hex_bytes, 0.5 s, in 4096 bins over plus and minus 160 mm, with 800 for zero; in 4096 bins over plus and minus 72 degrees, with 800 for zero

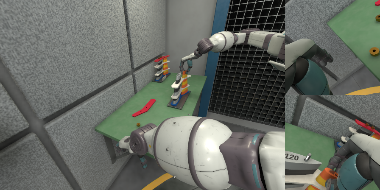R 335 387 1049, -6 100 4, -61 -6 79, 14, tips 22 42 152, 33 77 155, 10 75 154. L -94 559 389, 1 100 0, 80 -1 -60, 119, tips 21 14 152, 34 -128 154, 9 -130 155. Base. Camera 1422, -4 49 87, 100 8 0

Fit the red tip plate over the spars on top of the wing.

800800800800800800CCE7F97D78048008018007F38167FF800800800800800800000800800800800800800800800800800800800
